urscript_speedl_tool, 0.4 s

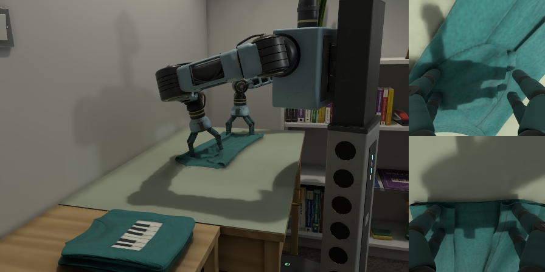R 157 394 1592, 0 100 0, 93 0 -36, 98, tips 18 -58 132, 19 56 131, -19 56 132, -19 -56 131. L -4 384 1301, 21 98 4, 96 -22 16, 99, tips 19 57 131, 19 -58 131, -19 -60 131, -19 55 132. Base. Camera 413, -1 25 97, 100 3 0

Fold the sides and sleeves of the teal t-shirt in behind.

speedl(in_tool([0.000, -0.001, 0.001, 0.00, 0.00, 0.00]), a=5) # right
rq_move(64) # right
set_thumb([0.000, 0.007, 0.002]) # right
set_index([0.000, -0.009, 0.001]) # right
set_middle([0.000, -0.005, 0.001]) # right
set_ring([0.000, 0.007, 0.001]) # right
speedl(in_tool([-0.001, 0.010, 0.007, 0.14, 0.01, 0.01]), a=5) # left
rq_move(0) # left
set_thumb([0.000, 0.000, 0.000]) # left
set_index([0.000, -0.004, -0.001]) # left
set_middle([0.000, -0.002, 0.000]) # left
set_ring([0.000, 0.000, 0.000]) # left
set_base([0.000, 0.000, 0.000])
